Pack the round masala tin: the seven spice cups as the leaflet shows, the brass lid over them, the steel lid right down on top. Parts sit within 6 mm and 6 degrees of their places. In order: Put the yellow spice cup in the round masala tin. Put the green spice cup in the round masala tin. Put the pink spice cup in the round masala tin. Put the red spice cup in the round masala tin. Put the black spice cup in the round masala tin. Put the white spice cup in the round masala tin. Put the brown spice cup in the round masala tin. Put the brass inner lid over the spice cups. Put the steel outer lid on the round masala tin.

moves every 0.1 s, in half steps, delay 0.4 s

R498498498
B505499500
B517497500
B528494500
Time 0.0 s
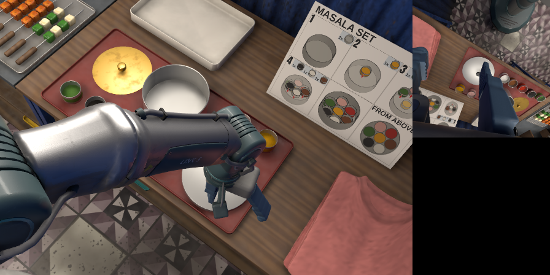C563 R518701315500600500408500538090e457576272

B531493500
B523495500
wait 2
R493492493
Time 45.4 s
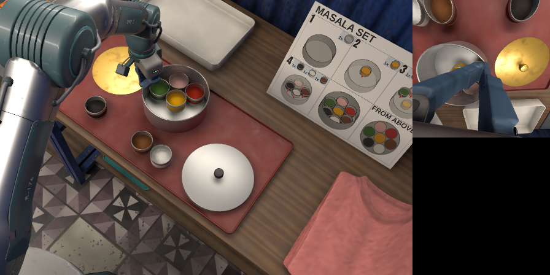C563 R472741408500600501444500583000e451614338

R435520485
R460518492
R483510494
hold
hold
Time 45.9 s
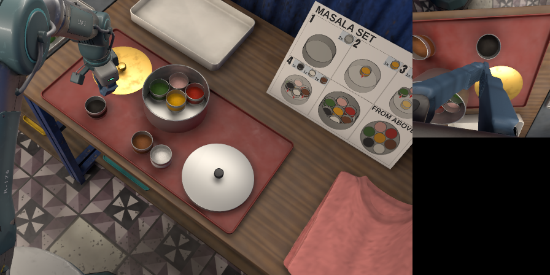C563 R444746403500600500443500582000e435610339

hold
hold
hold
R504498497
hold
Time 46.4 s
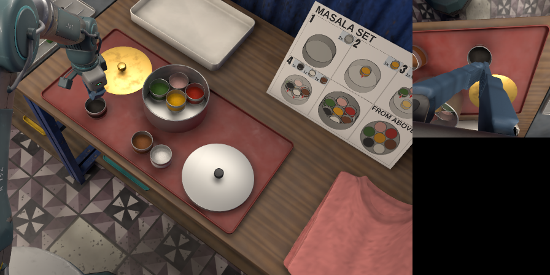C563 R440748403500600500443500582000e434611340

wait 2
R495502491
R488510486
R488524488
R493532493
R496532499
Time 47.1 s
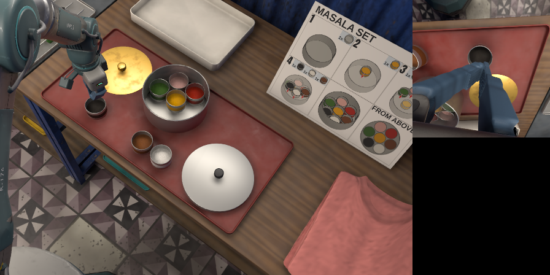C563 R440749402500600500443500582000e434611340

R498524500
R498516500
R500508500500500500515
R500504500
hold
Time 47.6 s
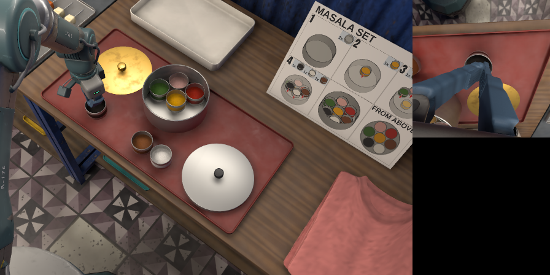C563 R438757401500600500443500582000e433616343

hold
R501500496
hold
hold
R503484495
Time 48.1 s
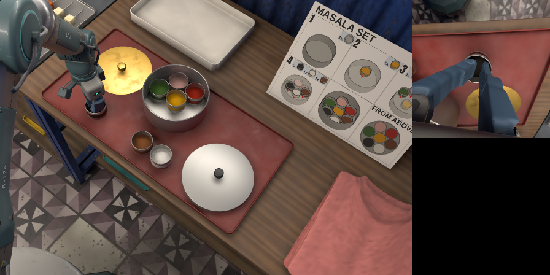C563 R438758402500600500443500582012e433617344

R510466497
R532444497502502500500
R559432500502504500500
R581430500500506500500
R589436501
R593444501500504500500
R595452500500506500500
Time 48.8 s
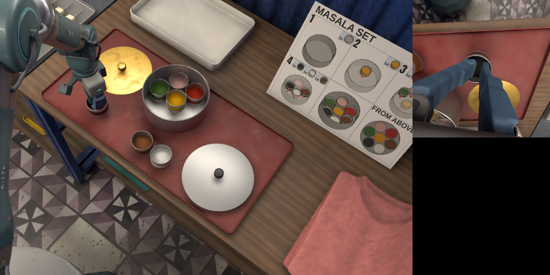C563 R441752402500600500444500583012e435612341

R599464502500506500500
R595480502500506498500
R571502500
R540516498500502498500
R516512500
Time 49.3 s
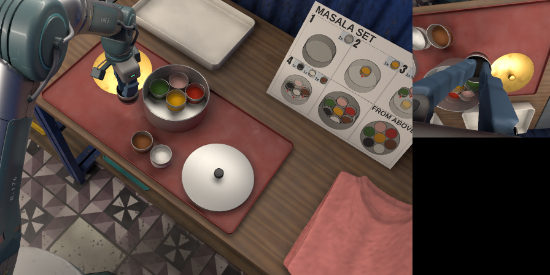C563 R467735402499600500448499585012e450606333

hold
hold
hold
hold
hold
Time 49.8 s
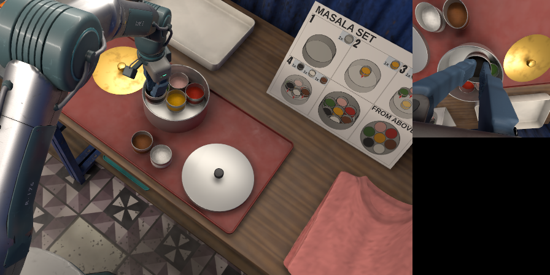C563 R481736403500600500450500587012e455609334

hold
R498498498
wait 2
R500496498
hold
R500506498
R497526496
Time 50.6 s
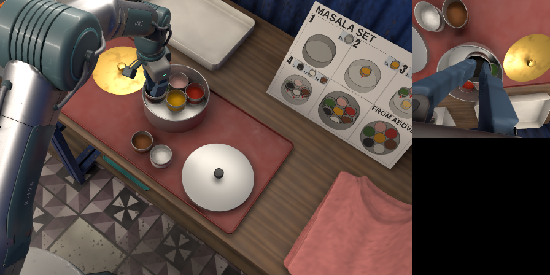C563 R480736403500600500450500587012e455609334

R497550496
R500568498
R500568498
R500552498
R500534498
R500522498
R499512496
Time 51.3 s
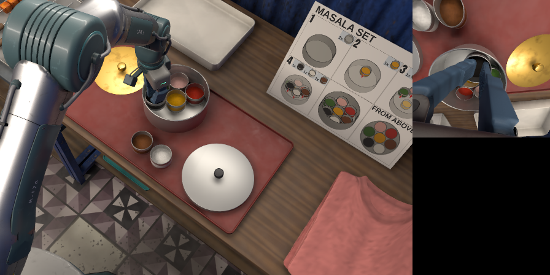C563 R480747403500600500450500587012e456616338

R500504498
hold
hold
hold
R500498498500500500494
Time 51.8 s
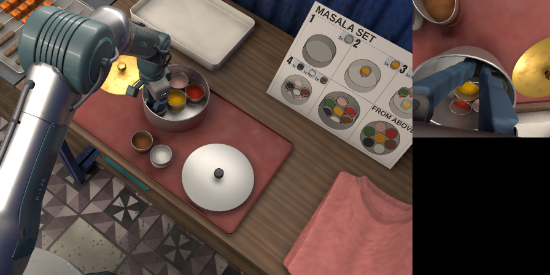C563 R480757403500600500450500587012e458622341

R500498498500500500494
R500498498500500500494
hold
R498496498500500500495
hold
R500498498
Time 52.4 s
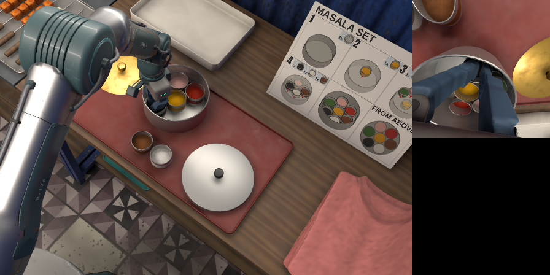C563 R480757403500600500450500587003e458622341

hold
hold
hold
hold
hold
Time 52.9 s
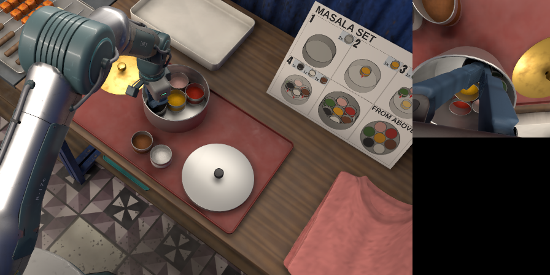C563 R480757403500600500450500587000e458622341

R499484496
R501468494
R501442494
R501426492502498500500
R503434467500486500500
R509456438498472500500
R513478421500466502500
R514492417500466502500
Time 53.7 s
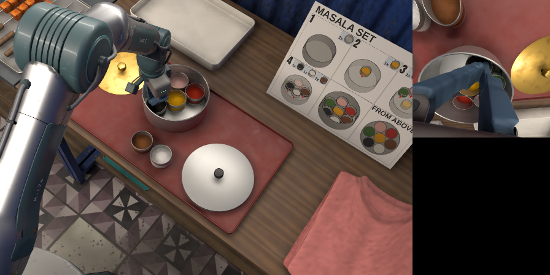C563 R481751402500600500450500587000e457618339

R514504415498468500500
R514510415498468498500
R512518419500466500500
R511524426500468500500
R508526446498478500500
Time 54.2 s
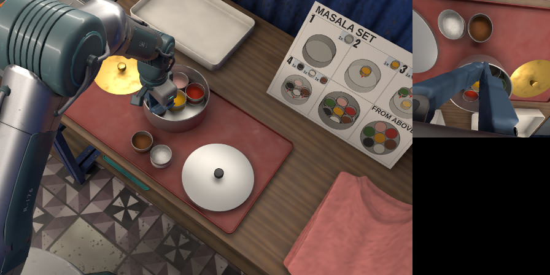C563 R483741387500600501431499572000e458604328

R504520471498486500500
R500510488
hold
hold
hold
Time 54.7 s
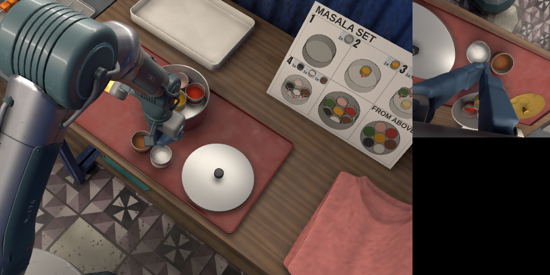C563 R487747367500600501413499549000e463600323

R495506491
R491514483
R492526485
R493534493
R494532499
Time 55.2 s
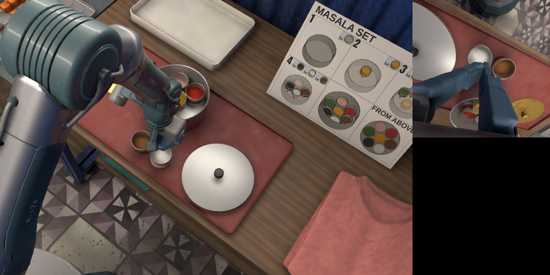C563 R486748365500600500412500548000e464601323

R496524499
R496516501
R496510501500498500515
R498504498
hold
